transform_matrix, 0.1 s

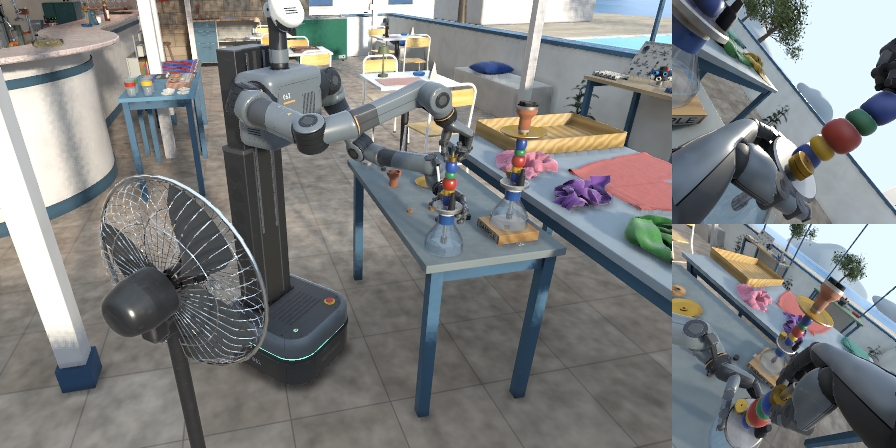R 655 71 1021, -8 3 -100, 55 84 -2, 23, tips 17 25 123, 25 65 124, 6 64 123, -13 41 64. L 647 81 843, 7 -99 -9, -99 -8 11, 80, tips 19 -1 126, 29 -105 124, 6 -88 125, -17 -97 121. Base. Camera 1142 -1258 1492, -51 73 -45, 83 56 -1
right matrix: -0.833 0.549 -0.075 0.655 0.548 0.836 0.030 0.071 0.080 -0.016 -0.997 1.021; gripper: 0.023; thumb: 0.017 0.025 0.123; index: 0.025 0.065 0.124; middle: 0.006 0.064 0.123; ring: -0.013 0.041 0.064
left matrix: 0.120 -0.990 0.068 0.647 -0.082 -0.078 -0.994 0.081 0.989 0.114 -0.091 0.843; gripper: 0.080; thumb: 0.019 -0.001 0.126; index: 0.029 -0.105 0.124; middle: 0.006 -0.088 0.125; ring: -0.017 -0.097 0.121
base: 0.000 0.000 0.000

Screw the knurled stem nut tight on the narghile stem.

right matrix: -0.516 0.855 -0.044 0.657 0.853 0.518 0.054 0.072 0.069 -0.010 -0.998 1.020; gripper: 0.008; thumb: 0.019 0.048 0.116; index: 0.024 0.054 0.121; middle: 0.006 0.055 0.121; ring: -0.013 0.041 0.061
left matrix: 0.127 -0.990 0.066 0.648 -0.084 -0.077 -0.993 0.081 0.988 0.120 -0.093 0.839; gripper: 0.065; thumb: 0.022 -0.041 0.124; index: 0.025 -0.076 0.129
